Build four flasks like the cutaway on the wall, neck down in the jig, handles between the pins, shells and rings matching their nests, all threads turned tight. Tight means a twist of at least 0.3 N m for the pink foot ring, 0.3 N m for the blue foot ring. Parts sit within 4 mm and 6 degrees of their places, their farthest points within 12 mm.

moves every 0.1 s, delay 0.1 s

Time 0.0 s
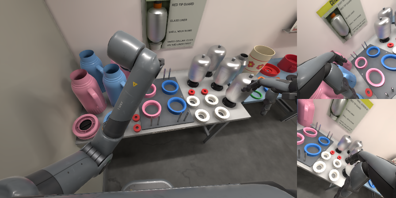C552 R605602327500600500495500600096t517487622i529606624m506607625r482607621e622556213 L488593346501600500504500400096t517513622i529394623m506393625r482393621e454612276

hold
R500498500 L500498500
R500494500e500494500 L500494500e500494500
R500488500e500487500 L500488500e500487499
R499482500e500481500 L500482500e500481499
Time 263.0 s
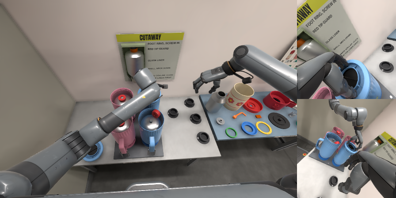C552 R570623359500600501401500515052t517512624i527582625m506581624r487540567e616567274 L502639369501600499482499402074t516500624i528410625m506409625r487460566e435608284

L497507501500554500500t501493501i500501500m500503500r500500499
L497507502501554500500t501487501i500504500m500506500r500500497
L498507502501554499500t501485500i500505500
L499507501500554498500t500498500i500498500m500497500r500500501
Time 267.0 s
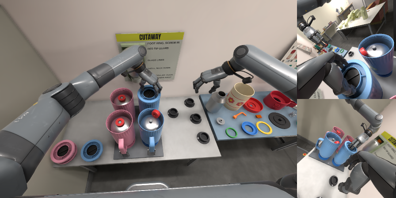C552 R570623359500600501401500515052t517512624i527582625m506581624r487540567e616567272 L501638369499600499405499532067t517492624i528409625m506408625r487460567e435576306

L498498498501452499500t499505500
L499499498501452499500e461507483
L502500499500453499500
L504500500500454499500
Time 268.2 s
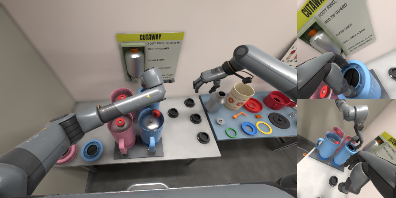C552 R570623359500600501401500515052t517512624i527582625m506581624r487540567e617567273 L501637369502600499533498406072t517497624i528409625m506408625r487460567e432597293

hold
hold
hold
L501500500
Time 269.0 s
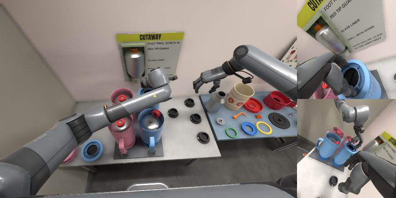C552 R570623359500600501401500515052t517512624i527582625m506581624r487540567e617567273 L502638369501600499544499410072t517497624i528409625m506408625r487460567e438598294

L499508500500531500500
L498508499500548501500t500499500e454493496
L497508499501554501500e453487498
L497508500501555500500t501498500e460482500
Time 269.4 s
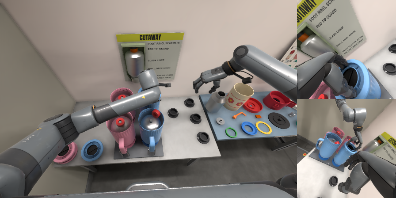C552 R570623359500600501401500515052t517512624i527582625m506581624r487540567e617567274 L502640369500600498495498400074t516500624i528410625m506408625r487460567e428597294

L497508500500555500500t501497500i500498499
L498507500501552500500t501496500
L498507501501547499500
L497507501501544499500t500495500
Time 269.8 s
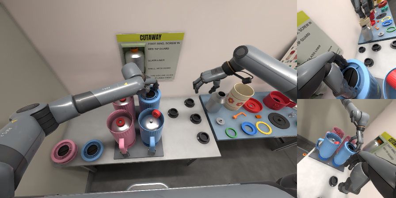C552 R570623359500600501401500515052t517512624i527582625m506581624r487540567e617567274 L502640369499600498426498433074t517500623i528409624m506408625r487460567e415586297

L497507501501544499500
L498507501500545499500t500494500
L499507502500546498500i500500501
L500507501500547498500t500495501
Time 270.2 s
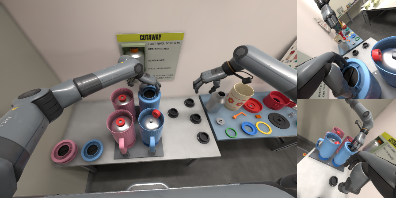C552 R570623359500600501401500515052t517512624i527582625m506581624r487540567e617567274 L501641369498600499400497493074t517499623i528408624m506408625r487460567e420577303

L501504500499542498500i500501500
L502496499499525498500
L501491499499502498500t500494501
L498492500500475499500t500499500
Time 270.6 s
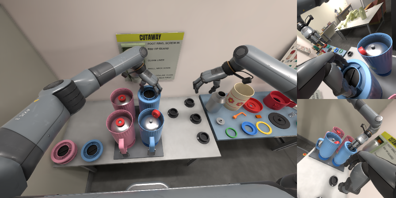C552 R570623359500600501401500515052t517512624i527582625m506581624r487540567e616567273 L501639369499600499408499538070t517495624i528409625m506408625r487460567e437574307

L496496499501457499500t500502500
L497499497501452499500t500504500
L500500497500452499500e464513481
R501501501 L503501498500452499500e480528478
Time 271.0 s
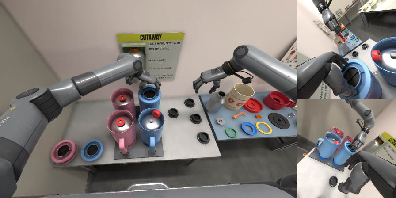C552 R570623359500600501401500515052t517512624i527582625m506581624r487540567e618567273 L501638369499600499402498479071t517497624i528409624m506408625r487460567e420577303

R502501501 L504501499500452499500e492534478
L502500500501450500500e503532482
L500500500501447500500
L501499500501446500500
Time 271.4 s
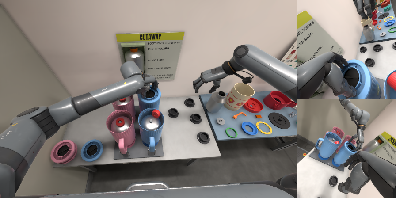C552 R570623359500600501401500515052t517512624i527582625m506581624r487540567e617567273 L501638368500600498442498419073t517498624i528409624m506408625r487460567e415589294

L501499500501446501500
L501500501501446501500
L502501501501446501500e547506506
L501508500501459501500e536499507
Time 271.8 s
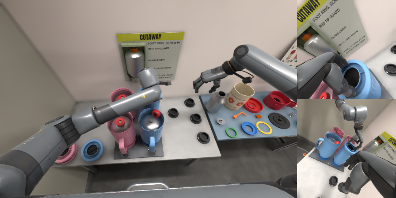C552 R570623359500600501401500515052t517512624i527582625m506581624r487540567e617567273 L501638369501600498518498402073t517498624i528409624m506408625r487460567e429598292

L500518499501481502500e518500502
L498519499500508501500e497506494
L497516498499531501500e474505492
L497516499500543501500t501495500e461499493
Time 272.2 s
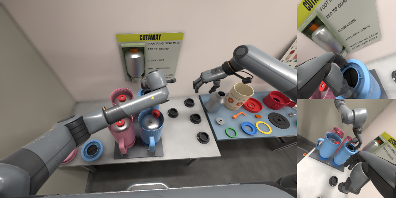C552 R570623359500600501401500515052t517512624i527582625m506581624r487540567e617567274 L502641370502600499531499405075t516501623i528410624m506409624r487460567e437599294

L497516501500547502500i500498500e460493496
L497516501500547502500t501494500e465489498
L498516500501547501500t501493500e470485501
L497516500502547500500t500493501
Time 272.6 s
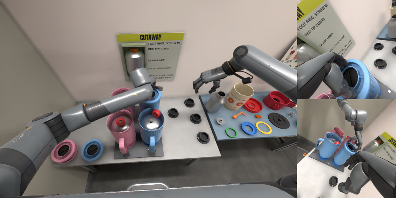C552 R570623359500600501401500515052t517512624i527582625m506581624r487540567e617567274 L502641369500600497464497407075t518501623i528410625m506409625r487460567e422594294

L496516501502547500500t499493501
L495516502502543499500t497494501i500497500
L495516503502538498500t496493501
L496516503502535498500t494493501
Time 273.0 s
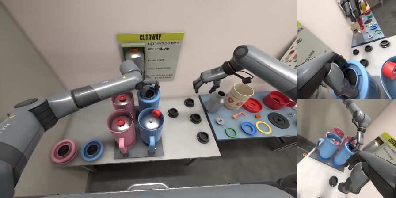C552 R570622359500600501401500515052t517512624i527582625m506581624r487540567e617567274 L502641369499600497415497447071t525499623i527412625m506409625r487460567e415583300

L499511503502534498500t493498500i500495500
L501508499501526499500t492502500i500498500
L503508497500515500500t484503500i500498500m500496501
Lt478504499m500494500
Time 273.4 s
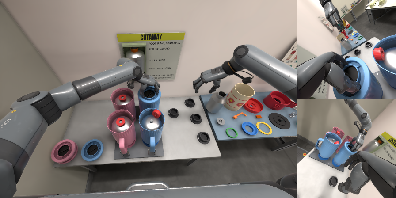C552 R570622359500600501401500515052t517512624i527582625m506581624r487540567e617567273 L501643370501600499402501479065t533492624i528409625m506413624r487460567e419579302

R502501501 Lt475505499m500493501
L504508497t473506498m500492500
Lt471507497m500490500
Lt469508497i500497499m500489500
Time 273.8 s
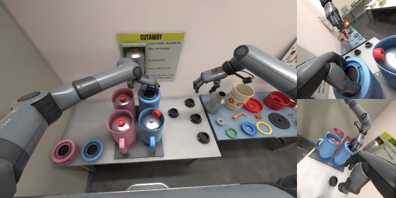C552 R570622359500600501401500515052t517512624i527582625m506581624r487540567e618567274 L501643370501600499402501478065t532493624i528410625m506414624r487460567e419579302

Lt469508497m500488500
R501502502 L503507497t469509497m500487500
L503507497500507501500t469510496m500486500
L503506497500503501500t469511496i500496499m500485500
